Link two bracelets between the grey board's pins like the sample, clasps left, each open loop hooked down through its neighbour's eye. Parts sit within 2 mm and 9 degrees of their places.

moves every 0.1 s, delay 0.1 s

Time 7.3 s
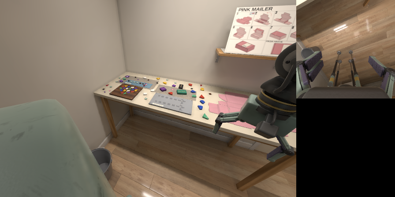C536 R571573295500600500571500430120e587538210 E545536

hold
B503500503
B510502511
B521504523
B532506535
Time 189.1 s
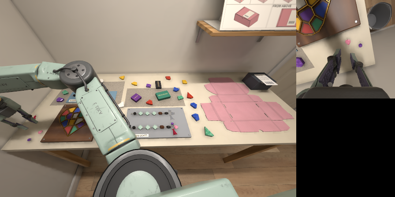C549 R357612306500600501477501403027e447554318 E489549

R509510491500477499500
R506511494500486500500
R503510497500493500500
R501508500
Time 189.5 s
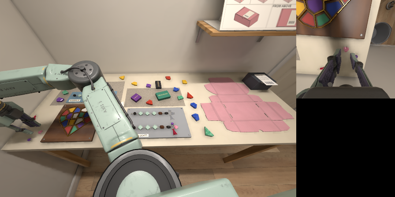C549 R362615302500600501512501401027e450556321 E489549

hold
hold
hold
hold
hold
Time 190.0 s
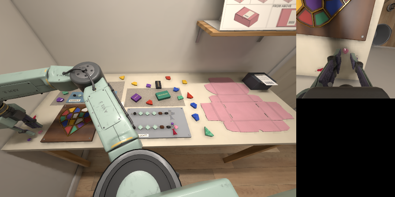C549 R362617302500600501514501401027e450557321 E489549

R500502500499500500500
R500505500499499500500
R500508500
R500509500
R500510500
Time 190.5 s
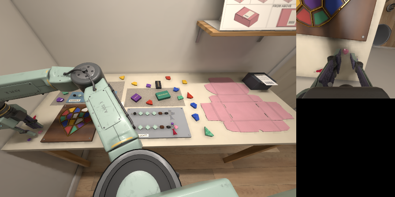C549 R362619302500600500515500401027e450558321 E489549

R500509500
R500506500
R500503500
hold
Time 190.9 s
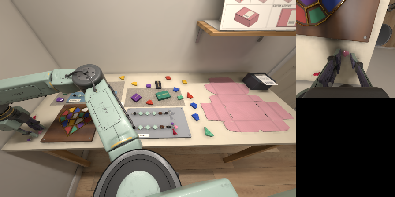C549 R362622302500600500515500401027e450560322 E489549

hold
hold
R500500500500500500490
hold
hold
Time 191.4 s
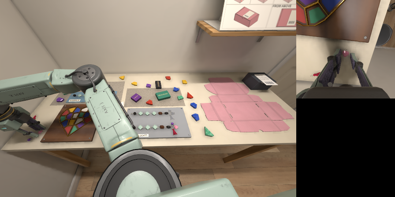C549 R362623302500600500515500401026e450560322 E489549

hold
hold
hold
R500496500
R500491500
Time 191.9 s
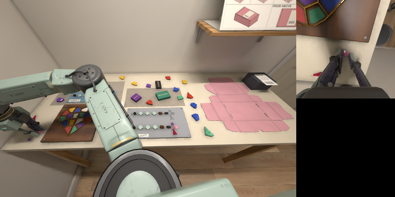C549 R362623302500600500515500401019e450560322 E489549

R501484500
R504480501500502500500
R513479503500506500500
R524482506500512499500
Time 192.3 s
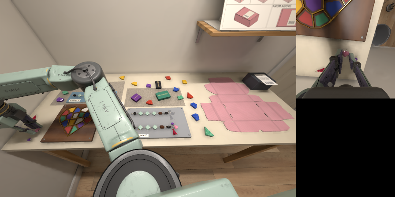C549 R363616302500600500513500401019e451557321 E489549

R539489510500519499500
R551495513499525500500
R559498514499529500500
R563500514499532500500
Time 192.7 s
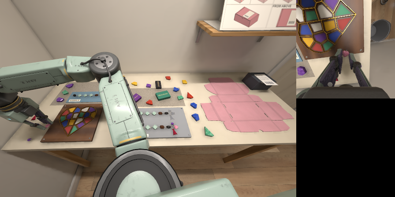C549 R380612307500600500483500401019e465551327 E489549

R562500513500531499500
R563500514500531499500e563492506
R563500513500531499500e563507506
R563501513499532500500e565508501
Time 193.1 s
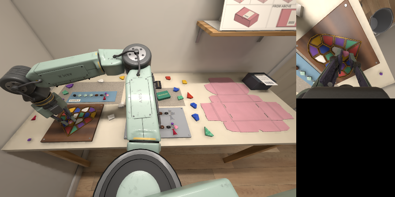C549 R406612313499600500442500418019e491547332 E489549

R562501512499531499500e565500493
R564500512499532499500e566493485
R563500511500531499500e565494480
R563500511500531499500
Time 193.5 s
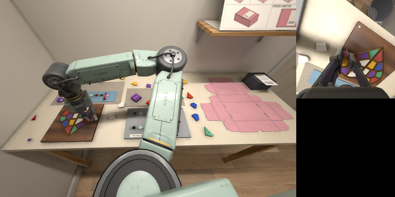C549 R432612318499600500412499452019e519548330 E489549

R563500509500531499500
R564500509499532499500
R564500510499531500500
R564500509500531500500
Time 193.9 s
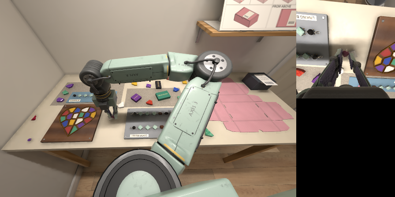C549 R458612322499600500400499495019e546545317 E489549

R563500508500531499500
R565500508500532499500e543502446
R563500508499531499500e537505447
R564500508499531499500
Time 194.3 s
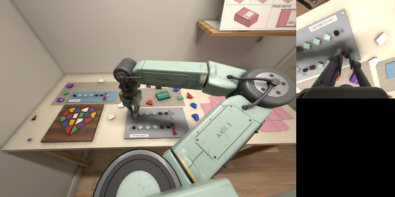C549 R485612326499600500408499539019e567545296 E489549

R564500507500531499500
R563500507500530499500
R564500507500531499500
R563501506500531499500
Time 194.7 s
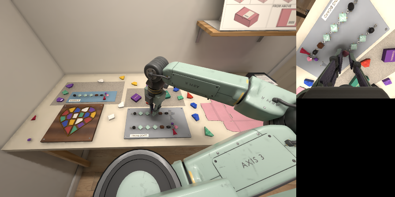C549 R511612329499600500433500575019e579547273 E489549

R558504505500528499500
R549507504500524499500e506505472
R536511504500517499500
R521512502500510500500
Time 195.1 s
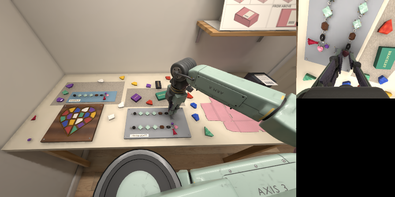C549 R534614331500600500467500594019e583548256 E489549

R510510501500505499500
R503507501
hold
hold
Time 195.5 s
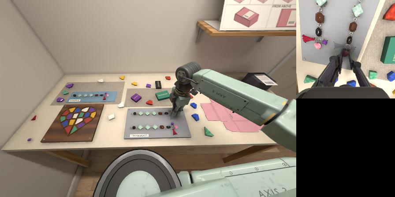C549 R538618331500600500473500596019e584550254 E489549

R499500500
hold
hold
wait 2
R500501500500501501500
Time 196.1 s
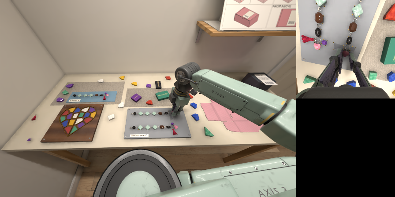C549 R538618332500600500473500596019e584550254 E489549

R499502501500503501500
R499503501
R500504500
R500504500
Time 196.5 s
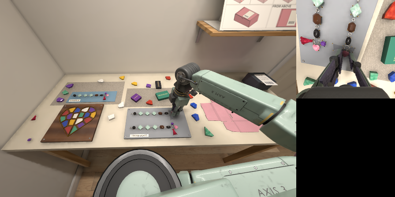C549 R537619332500600500475500597019e584550255 E489549

R500503500
R500502500
hold
hold
R500500500500500500511
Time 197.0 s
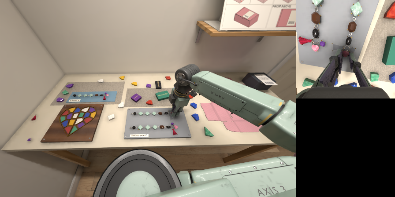C549 R537620332500600500475500597019e584551255 E489549

hold
hold
hold
R499501500
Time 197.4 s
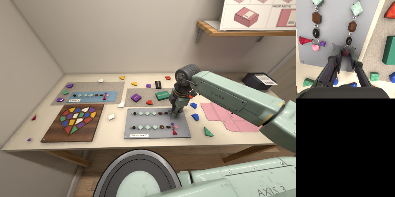C549 R538620332500600500475500597029e584551255 E489549

hold
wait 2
R499497500
R499493500
R498488500
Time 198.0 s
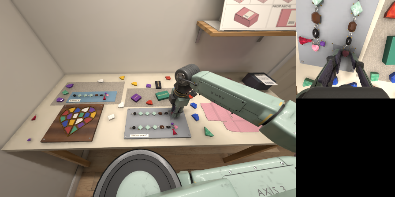C549 R537619332500600500475500597030e584550255 E489549

R497485500500498500500
R488485500500491500500
R477487499500484500500
R462492498500475500500
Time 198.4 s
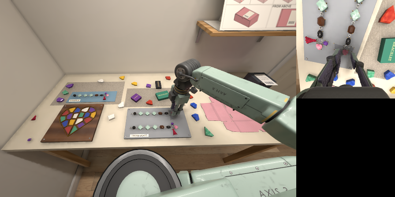C549 R535614332500600500470500596030e583548255 E489549

R451497497500468500500
R442500498500462500500
R440500498500460500500
R438500498500459501500e485506553
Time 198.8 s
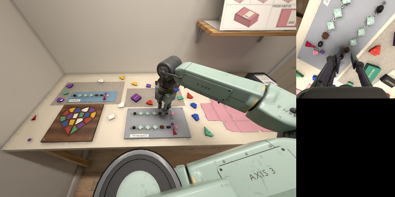C549 R517612331500600500433500575030e581547267 E489549

R439500497500460501500e480507555
R439500497500460501500e474506556
R439500498500460500500e468504557
R439500498500460500500
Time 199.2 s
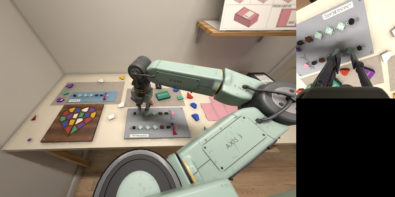C549 R491612329500600500403500525030e572549290 E489549

R440500498500460501500
R439500497500460501500
R440500497500460501500
R439500498500460501500
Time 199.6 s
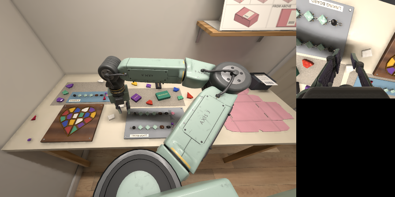C549 R465612328500600500406500467030e554550313 E489549

R438500498500459501500
R438500498500460500500
R440500498500461500500
R438500497500459501500
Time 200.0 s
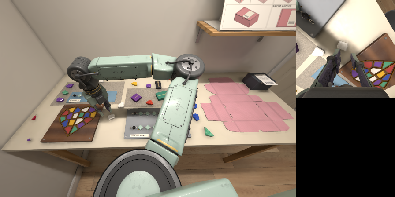C549 R440612326501600499439500421030e530552328 E489549

R438500498500459501500
R440500498501460501500
R440499498501460501500
R438500498500459501500
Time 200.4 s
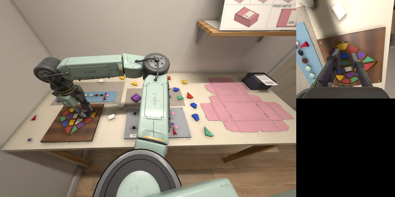C549 R415612325501600499492500400030e504556335 E489549

R439500498500460501500
R440500499501460501500
R439499499501460501500
R440500499500460501500
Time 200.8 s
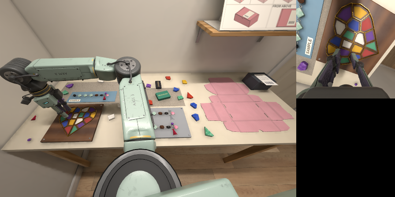C549 R389612323501600500549499413030e478559333 E489549

R440500499500460501500
R438500499501459502500
R440500499501461502500
R445503499501464501500
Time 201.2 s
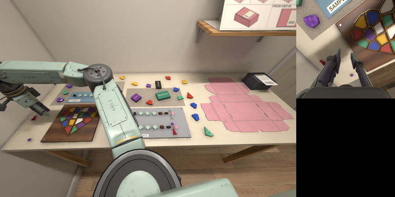C549 R364612322501600499589499454030e453561324 E489549

R453506500501469501500
R467509501501478501500
R479510502501486501500
R490509502501493501500
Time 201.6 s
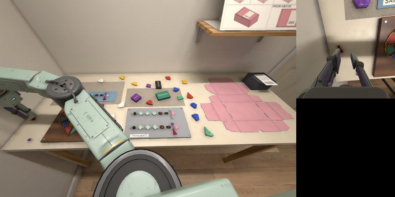C549 R345614320501600499600499497030e433564308 E489549

R497506502
R500503502
hold
hold
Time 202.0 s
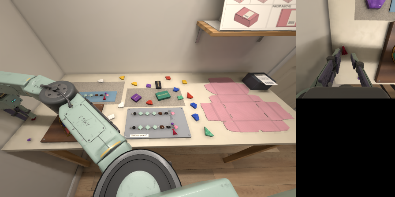C549 R342617321500600500600500504030e431565306 E489549

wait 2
R500502500
R500505500
R500508501
R499510501
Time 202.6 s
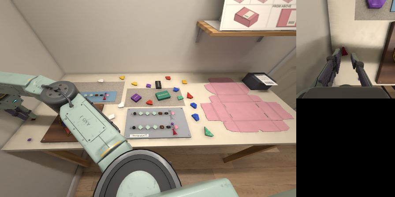C549 R342618321500600500600500503030e431566306 E489549

R500510500499500500500
R500509500
R500506500
R499503500
